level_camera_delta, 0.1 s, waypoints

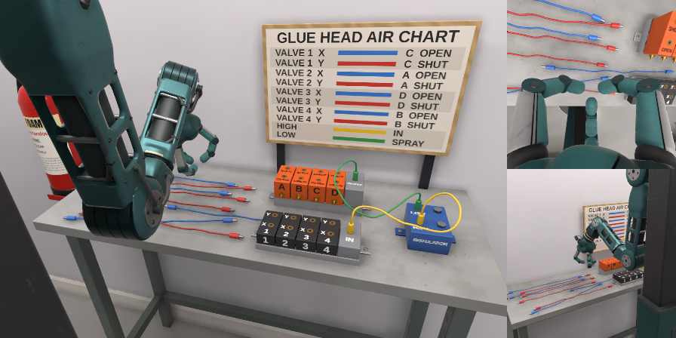R -156 387 730, 21 96 20, 78 -4 -63, 23, tips 0 -20 136, 17 10 136, -17 10 136. Base. Camera 534, -3 48 87, 100 5 0

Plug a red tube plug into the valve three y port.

R507496489498512496501t500499500i500500500m500500500 B500500500
